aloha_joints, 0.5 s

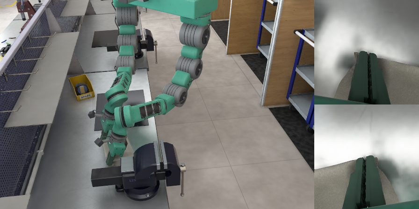R joints -41 35 22 45 121 115 29, 552 134 1, 34 -18 -92, -48 -88 0, 3. L joints 8 17 28 66 156 113 -71, 629 269 0, 34 -18 -92, -49 -87 -1, 2. Torso joints 246. Base. Camera 1151 1065 922, -60 -57 -56, -67 74 -4
[0.138, 0.293, 0.486, 1.156, 2.724, 1.968, -1.246, 0.02, -0.721, 0.615, 0.388, 0.781, 2.110, 2.007, 0.510, 0.03, 0.246, 0.000, 0.000, 0.000]

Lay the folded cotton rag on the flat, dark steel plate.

[0.138, 0.303, 0.501, 1.149, 2.702, 2.011, -1.262, 0.00, -0.721, 0.618, 0.408, 0.782, 2.093, 2.039, 0.482, 0.04, 0.246, 0.000, 0.000, 0.000]
